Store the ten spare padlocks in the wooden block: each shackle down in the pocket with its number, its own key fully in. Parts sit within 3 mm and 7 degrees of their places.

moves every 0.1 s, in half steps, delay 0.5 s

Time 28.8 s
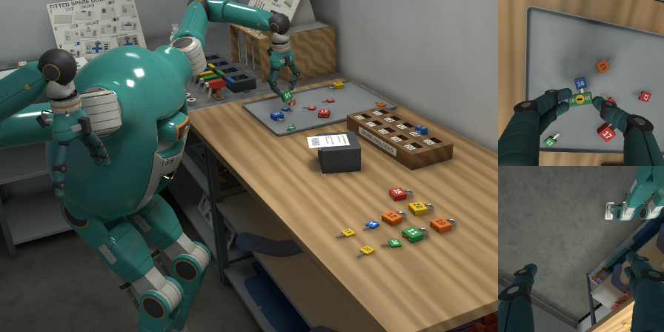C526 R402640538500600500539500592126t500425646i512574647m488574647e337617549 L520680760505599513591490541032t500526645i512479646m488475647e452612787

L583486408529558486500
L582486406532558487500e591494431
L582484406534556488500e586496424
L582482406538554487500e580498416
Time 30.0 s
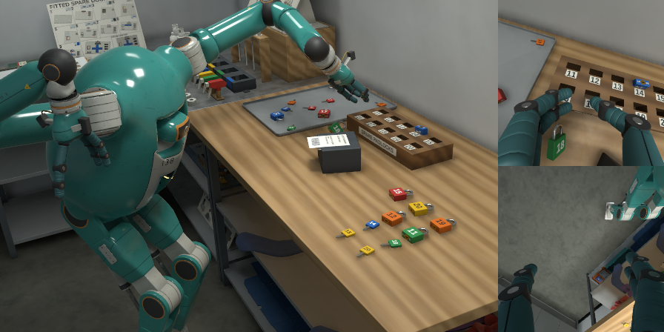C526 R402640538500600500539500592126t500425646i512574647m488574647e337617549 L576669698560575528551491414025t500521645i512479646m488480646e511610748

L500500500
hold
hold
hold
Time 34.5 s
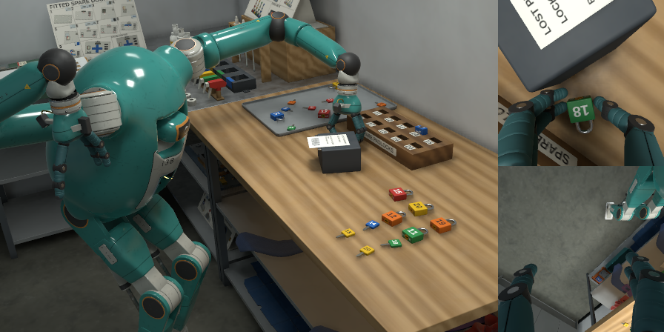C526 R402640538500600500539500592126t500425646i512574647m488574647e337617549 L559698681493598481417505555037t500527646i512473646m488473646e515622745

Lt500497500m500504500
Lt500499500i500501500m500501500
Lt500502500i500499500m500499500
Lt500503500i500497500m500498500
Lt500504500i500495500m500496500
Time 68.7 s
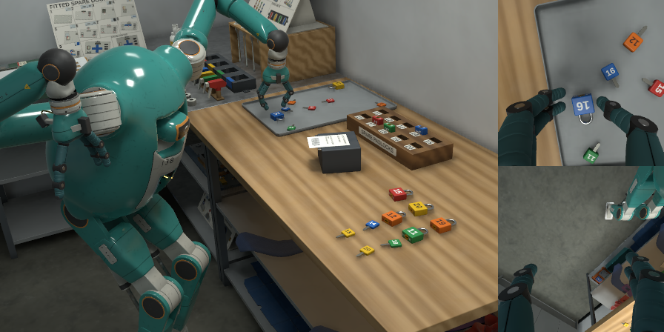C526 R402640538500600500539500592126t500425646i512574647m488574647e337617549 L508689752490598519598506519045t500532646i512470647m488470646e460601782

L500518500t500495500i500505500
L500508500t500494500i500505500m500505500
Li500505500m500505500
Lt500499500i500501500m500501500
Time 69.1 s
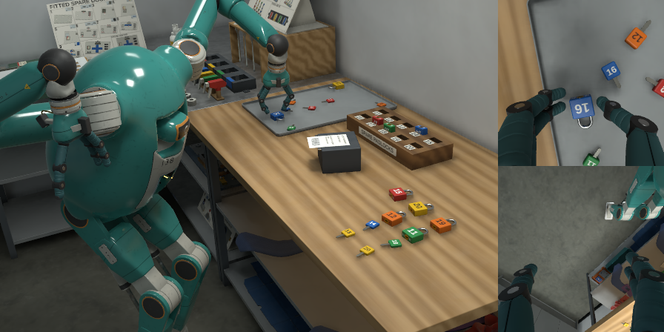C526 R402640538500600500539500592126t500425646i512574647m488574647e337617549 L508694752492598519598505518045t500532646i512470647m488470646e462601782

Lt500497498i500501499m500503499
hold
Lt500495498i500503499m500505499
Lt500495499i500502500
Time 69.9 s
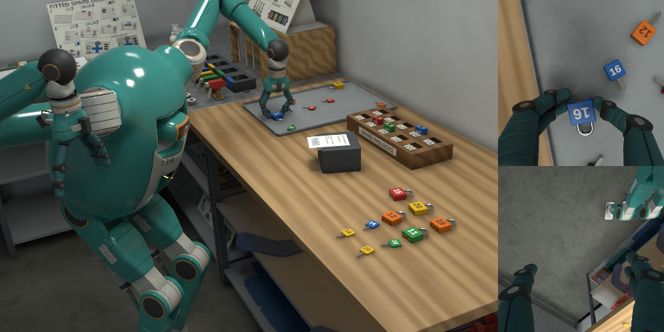C526 R402640538500600500539500592126t500425646i512574647m488574647e337617549 L508697752492598519598505518032t500525645i512478646m488474647e464602782

L511446481480500490500e452494507
L519448471472500487500e456496505
L525454459467500487500
L530460455466500485500
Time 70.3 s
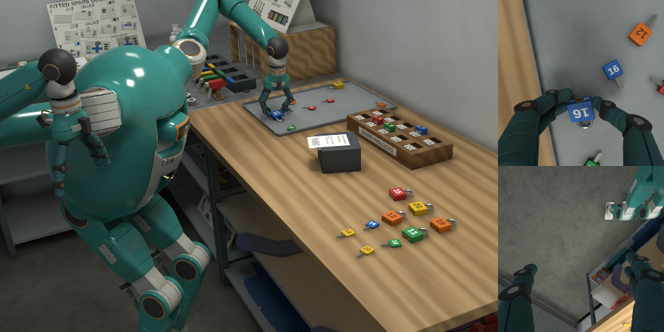C526 R402640538500600500539500592126t500425646i512574647m488574647e337617549 L508694751492598518598504518030t500524645i512479646m488474647e463602782

L526470461473500489500
L517482474481498493500
L507492488491498495500
L503498496496500497500
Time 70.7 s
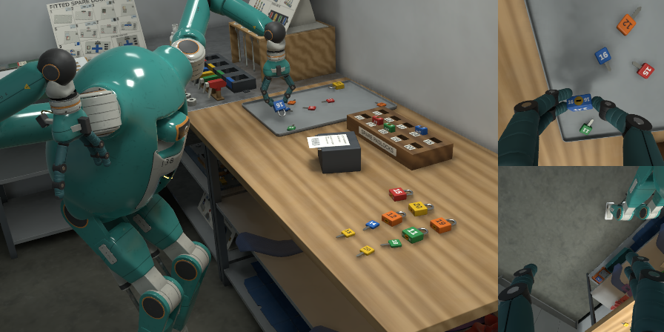C526 R402640538500600500539500592126t500425646i512574647m488574647e337617549 L512683746500600501598500518030t500524645i512480646m488474647e453601783

hold
hold
hold
L511496495505508496500t500494499i500502500m500509498
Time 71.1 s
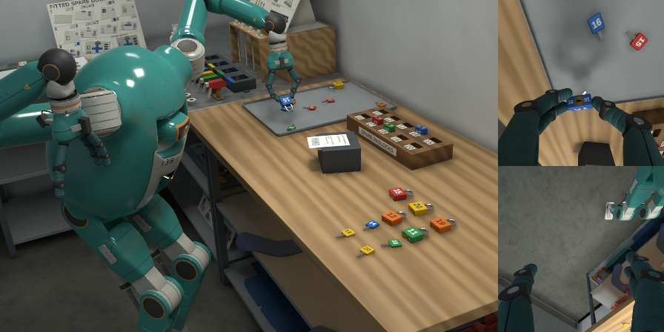C526 R402640538500600500539500592126t500425646i512574647m488574647e337617549 L516678738507598483598496519030t500524645i512480646m488474647e450602784

L527494487508520489500i500503499
L551490476516536482500t500493498m500510497
L571486469525550473500t500493498i500502499
L587484459532562469500
L596482455538568469500
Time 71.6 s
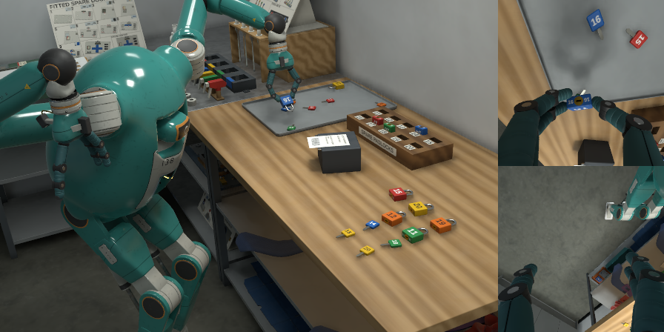C526 R402640538500600500539500592126t500425646i512574647m488574647e337617549 L517678738508598483598495519030t500524645i512480646m488474647e450602784

L600480453544568471500
L600480455547568473500
L600482455551566476500
L600482455554564479500
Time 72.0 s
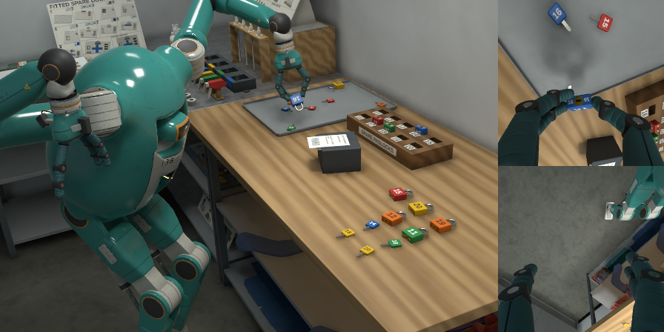C526 R402640538500600500539500592126t500425646i512574647m488574647e337617549 L527676734518598491598481491028t500523645i512482645m488474647e460603783

L597486457557560480500e583530446
L590490460556554483500e571524444
L571498469546542489500e555520452
L551512481534528493500
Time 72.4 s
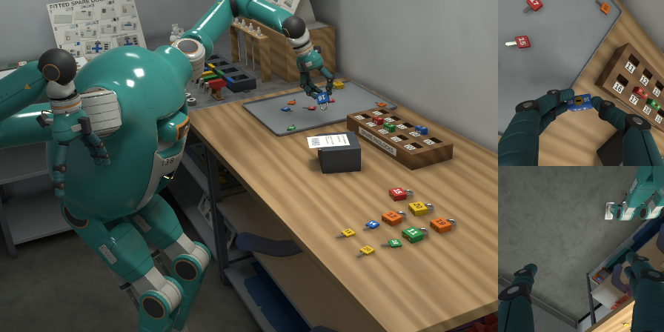C526 R402640538500600500539500592126t500425646i512574647m488574647e337617549 L550671724538592507574475437028t500523645i512482645m488474647e481608777

L528516489520516495500
L510514498
L500508500
hold
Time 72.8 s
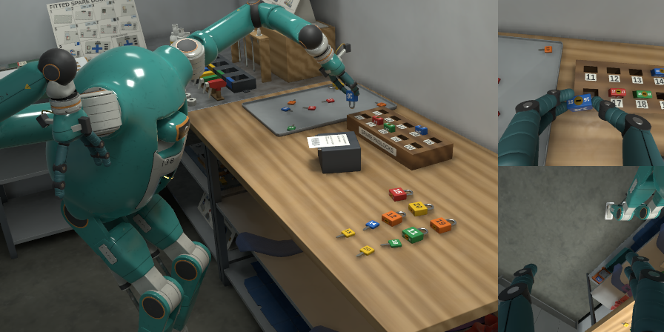C526 R402640538500600500539500592126t500425646i512574647m488574647e337617549 L572668715557579522535500406028t500523645i512482645m488474647e500615765

L500500500
hold
hold
hold
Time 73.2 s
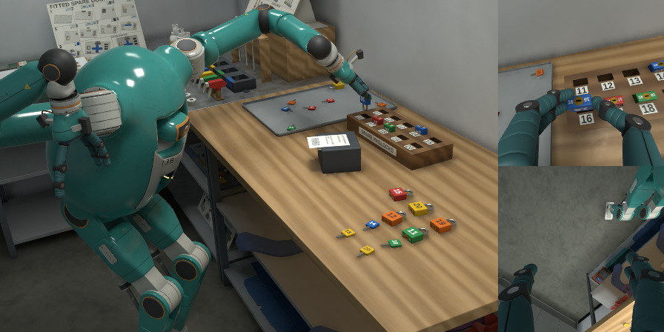C526 R402640538500600500539500592126t500425646i512574647m488574647e337617549 L579670712562574526522516404028t500523645i512483645m488474647e505619760

L501502497505498497500
L503508496509496496500
L503518496508496494500
L503526496506496495500
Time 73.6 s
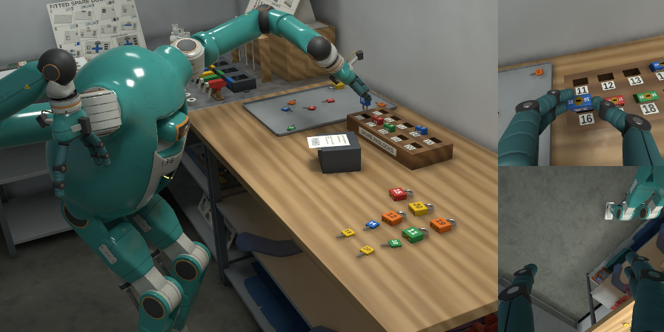C526 R402640538500600500539500592126t500425646i512574647m488574647e337617549 L579671712562574526522515404028t500523645i512483645m488474647e505619760

L500530500505496497500
L500530500
L500524500500500500500
L498516501
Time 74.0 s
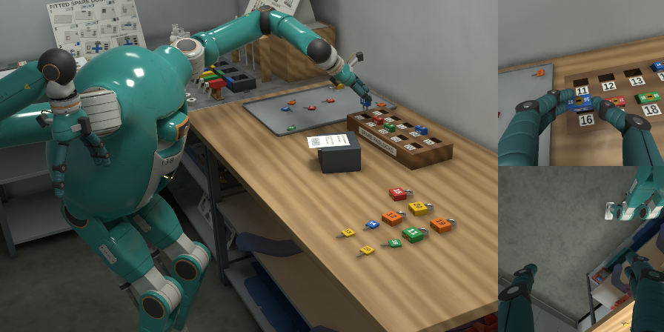C526 R402640538500600500539500592126t500425646i512574647m488574647e337617549 L579672712563572529524518405028t500523645i512483645m488474647e506620758

hold
hold
hold
hold
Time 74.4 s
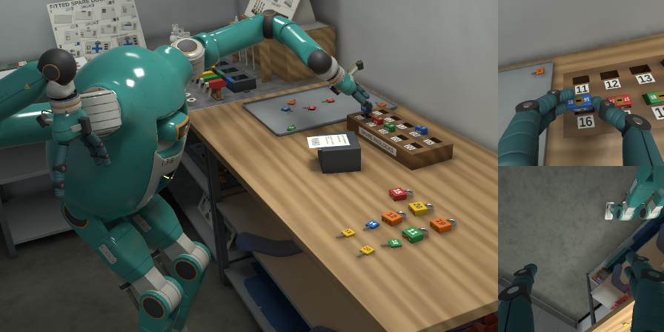C526 R402640538500600500539500592126t500425646i512574647m488574647e337617549 L580678711564569534527521406028t500523645i512483645m488474647e509623756

hold
hold
L499500498498502496500
L498502496
L497506499
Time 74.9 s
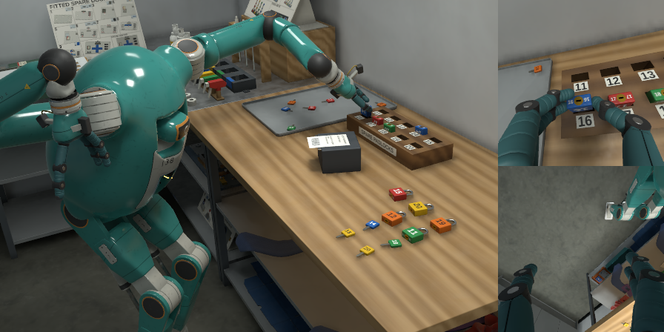C526 R402640538500600500539500592126t500425646i512574647m488574647e337617549 L580680711564569533526521406028t500523645i512483645m488474647e509624756

L499508498
L500510500
L500510500
L498510501
L498510501
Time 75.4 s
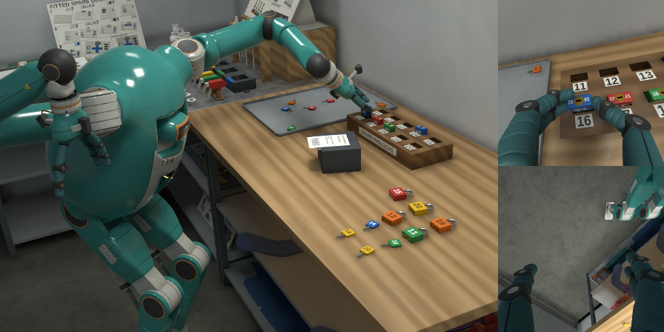C526 R402640538500600500539500592126t500425646i512574647m488574647e337617549 L579680711565568532526520405028t500523645i512483645m488474647e508624757

L500510500
L500510500
L497510499
L497508499
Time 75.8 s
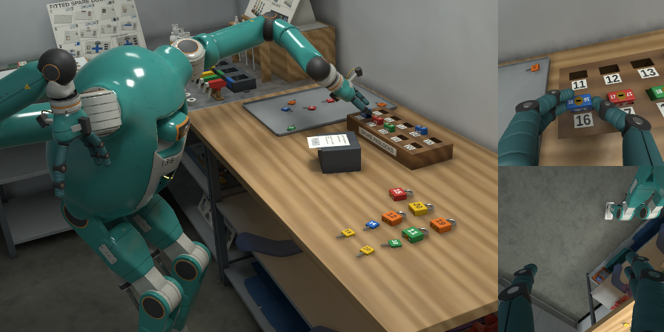C526 R402640538500600500539500592126t500425646i512574647m488574647e337617549 L579682711565569532526520405028t500523645i512483645m488474647e509624756

L500504500
hold
hold
Lt500497500m500506499
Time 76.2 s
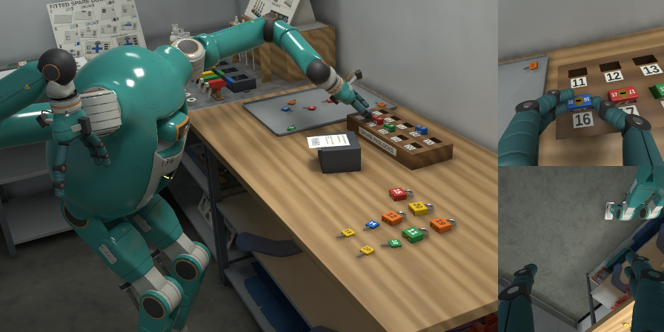C526 R402640538500600500539500592126t500425646i512574647m488574647e337617549 L579685711565568532526520405028t500523645i512483645m488474647e509625756

Lt500501500m500501500
Lt500502500i500498500m500499500
Lt500503500i500497500m500498500
Lt500505500i500495500m500496500
hold
Lt500505500m500498499
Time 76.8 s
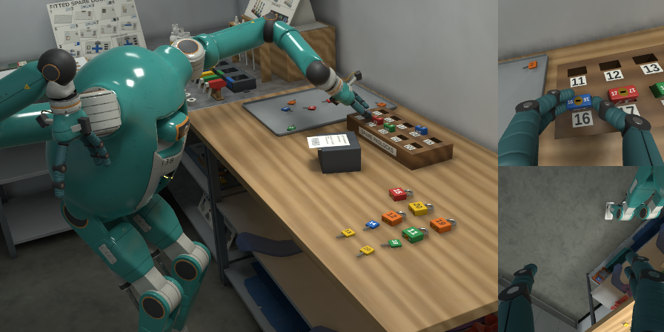C526 R402640538500600500539500592126t500425646i512574647m488574647e337617549 L579685711566568532526520405028t500523645i512483645m488473647e509626756

Lt500505501m500502500
L499500498t500505501
L497498499t500505501m500502500
L496490500
L495478503t500503501
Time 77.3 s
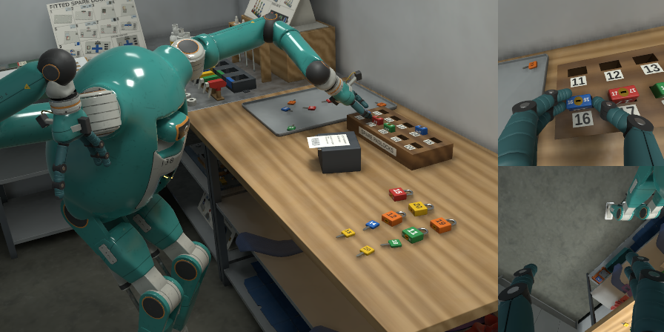C526 R402640538500600500539500592126t500425646i512574647m488574647e337617549 L579685711566568532526520405034t500525645i512478645m488470647e509626756

L494470520499502503500t500502500i500494501m500498500
L494470549498502505500i500493501
L495478580497502508500i500494501
L497490605494504511500i500496501
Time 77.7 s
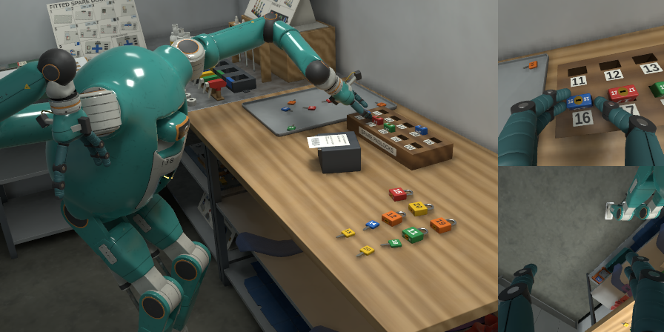C526 R402640538500600500539500592126t500425646i512574647m488574647e337617549 L579684711565569532526520405039t500530645i512477645m488471647e509625757

L497496621494504511500
L497498625494504511500
L495500626494506511500
L496500628494506511500
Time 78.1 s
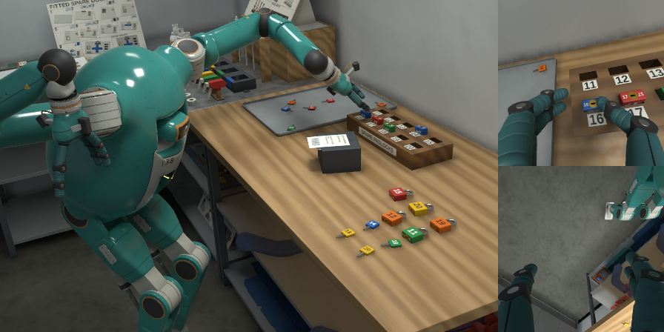C526 R402640538500600500539500592126t500425646i512574647m488574647e337617549 L577679718564571531524520405043t500532645i512473646m488470647e505622761

L496500628494504511500
L496498628494504511500e461488516
L497498630495504513500
L496500628495506513500
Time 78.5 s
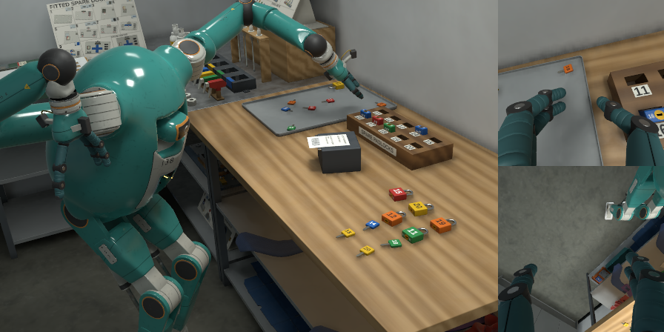C526 R402640538500600500539500592126t500425646i512574647m488574647e337617549 L576678748557578525518518403045t500532645i512470647m488470647e486612775

L496500628495506513500
L496500628496506511500
L496508619496506511500
L497518605496504511500
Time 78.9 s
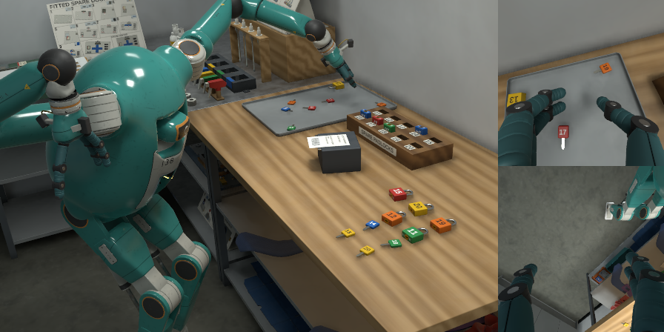C526 R402640538500600500539500592126t500425646i512574647m488574647e337617549 L575678776550584519514515402045t500532645i512470647m488470647e477609779

L498530580497504508500
L499542549
L499544525
L498534510
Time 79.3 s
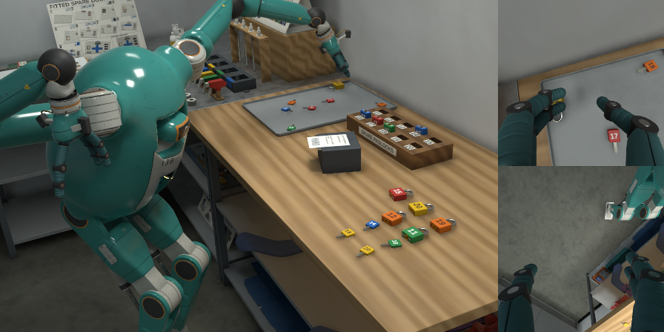C526 R402640538500600500539500592126t500425646i512574647m488574647e337617549 L574679801543589514509512401045t500532645i512470647m488470647e477609779

L499518503
L500508500
hold
hold
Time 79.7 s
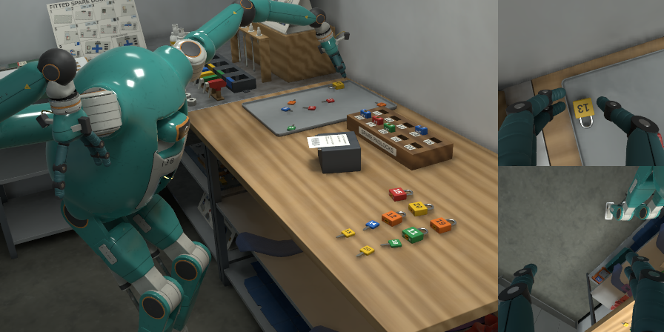C526 R402640538500600500539500592126t500425646i512574647m488574647e337617549 L574686815539591511506509401045t500532645i512470647m488470647e486616776

hold
hold
L498502496500498500500
L497504493
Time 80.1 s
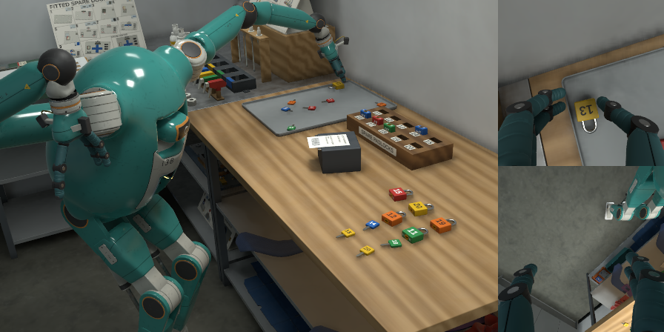C526 R402640538500600500539500592126t500425646i512574647m488574647e337617549 L574690816539591511506510401045t500532645i512470647m488470647e487617776

L497512493500496500500
L497520495t500496500i500504500m500504500
L498522496t500490500i500505500m500505500
L500516500t500495500i500505500m500505500
Lt500495500i500505500m500505500
L500502500t500501500i500505500m500505500
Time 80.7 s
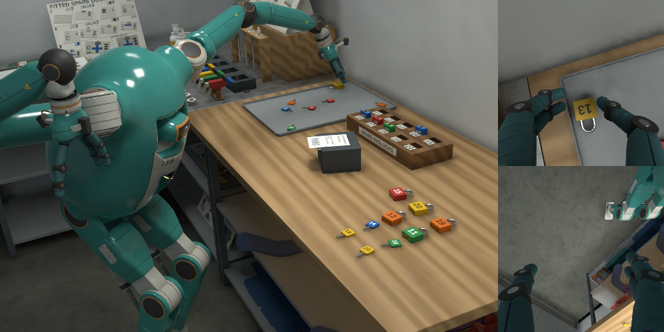C526 R402640538500600500539500592126t500425646i512574647m488574647e338617549 L573691815539591511507510401045t500532645i512470647m488470647e486617776

L501500493t500497500i500501500m500501500
L507500486t500496499i500500499m500502499
L509500482t500494499i500501500m500503499
L508500483t500496499m500505499
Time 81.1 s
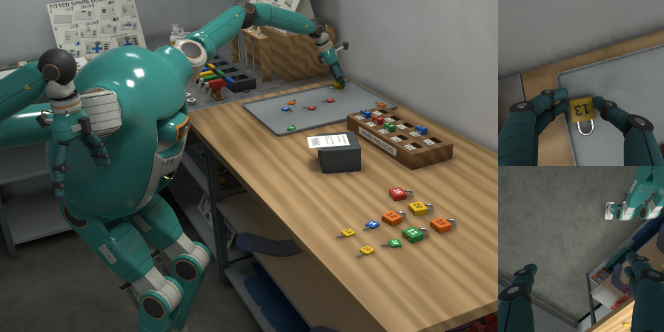C526 R402640538500600500539500592126t500425646i512574647m488574647e338617549 L573695814539591512508510401034t500525645i512474646m488474647e487618776

L504500489i500501500
Lt500498499m500504499
Lt500499500m500501500
Lt500501500i500498500m500499500
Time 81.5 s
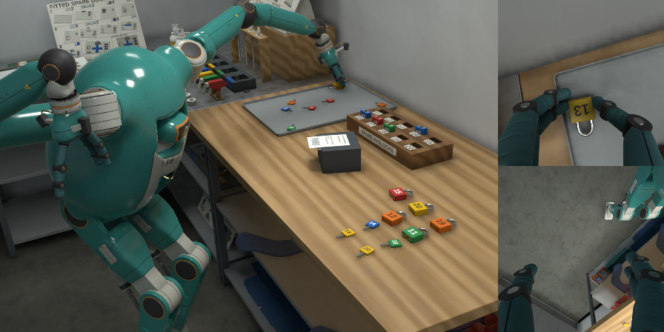C526 R402640538500600500539500592126t500425646i512574647m488574647e338617549 L574695812539591512508510401032t500524645i512477646m488474647e487617776

Lt500502500i500497500m500498500
Lt500504500i500495500m500497500
Lm500497500
Lt500504500i500497500
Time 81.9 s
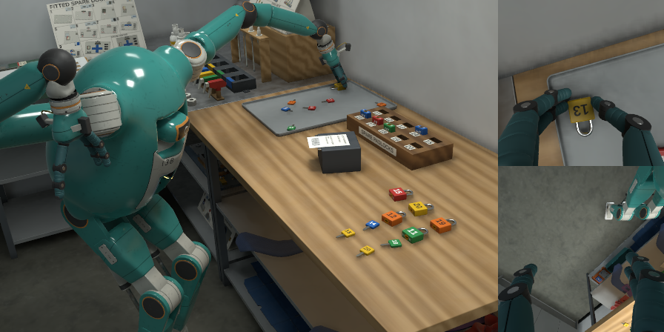C526 R402640538500600500539500592126t500425646i512574647m488574647e338617549 L575695811539591512508510401032t500524645i512477646m488473647e487617776

Li500498500m500501500
L500502500
L498510501
L498518501i500499500
hold
L500504500
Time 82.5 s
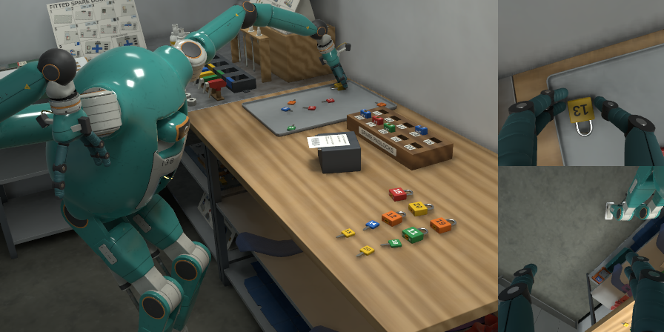C526 R402640538500600500539500592126t500425646i512574647m488574647e338617549 L575695811539591512508510401040t500528645i512473646m488470647e487617776

Lt500497500i500503500m500505499
Lt500496500i500504500m500506499
hold
Lt500496500i500504500m500505500
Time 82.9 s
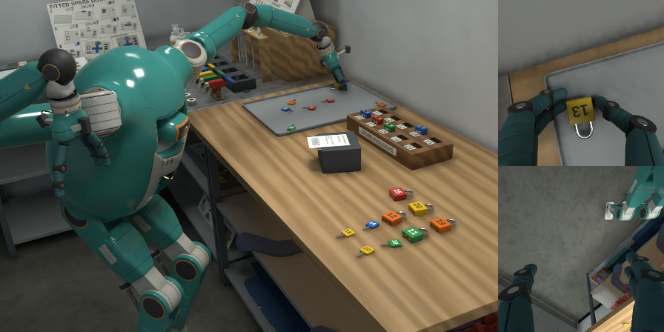C526 R402640538500600500539500592126t500425646i512574647m488574647e337617549 L574697811539591512508510401040t500529645i512472646m488471647e487618776

Lt500501500i500501500m500500501
Lt500497499i500501500m500502499
Lm500503499
Lt500496499i500501500m500504499
hold
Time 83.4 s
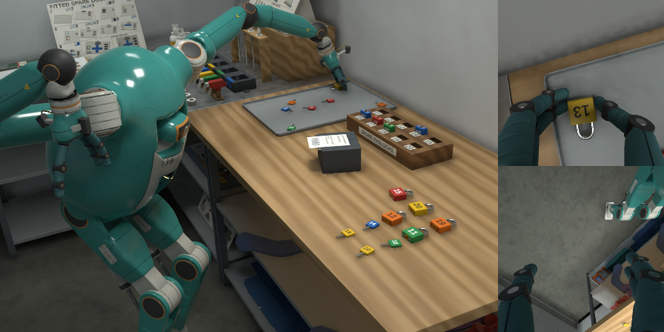C526 R402640538500600500539500592126t500425646i512574647m488574647e337617549 L574697810539591512508510401035t500527645i512475646m488475646e487618776

hold
L501492502499500503500
L498482501498500505500
L497464495496500511500t500497500
L490450489495500518500
L475450481493500528500
L463456473490502536500
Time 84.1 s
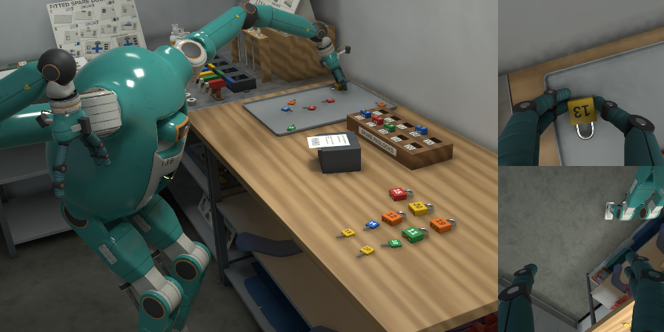C526 R402640538500600500539500592126t500425646i512574647m488574647e337617549 L574697811539591512508510401033t500526645i512477646m488475647e487618776

L452464463487502539500
L442472457487502539500
L439476456489500538500
L443478458488500536500t500496499i500501500m500505499e511492490
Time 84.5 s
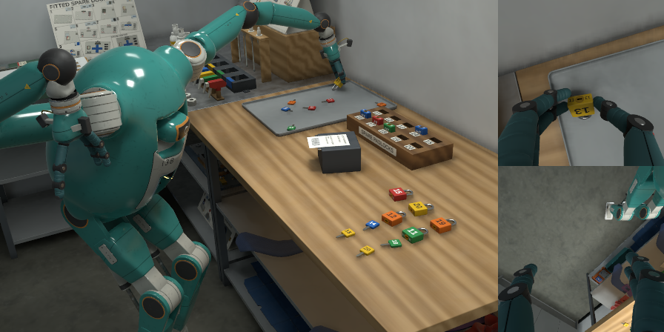C526 R402640538500600500539500592126t500425646i512574647m488574647e338617549 L572689809529595509507507401033t500526645i512477646m488475647e488617775

L455482466489502529500
L471488476494502520500
L485496487i500501500
hold
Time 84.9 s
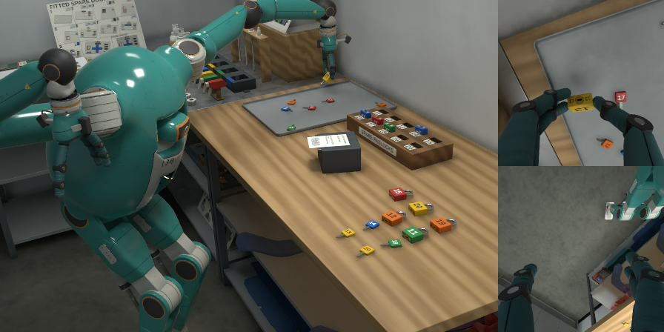C526 R402640538500600500539500592126t500425646i512574647m488574647e338617549 L560681801501600501505501400033t500526645i512477646m488475647e491617773

L498500501498500501500
L500500500
hold
hold
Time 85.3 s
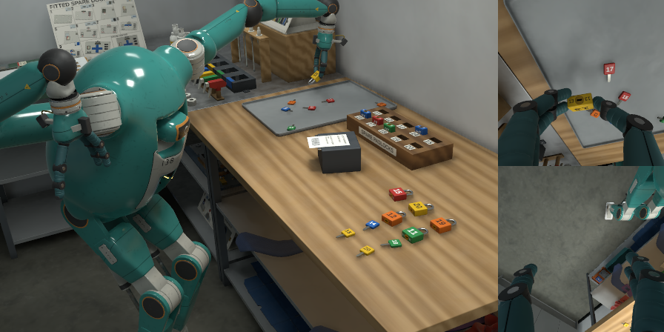C526 R402640538500600500539500592126t500425646i512574647m488574647e337617549 L551678794482598495505496400032t500525645i512478646m488475647e492615772

L507498486501498497500t500495499i500501500m500506499
L517496466503498492500t500493498i500503499m500508498
L531492439507498486500m500509498
L542488416509498481500t500493498i500503499m500510497
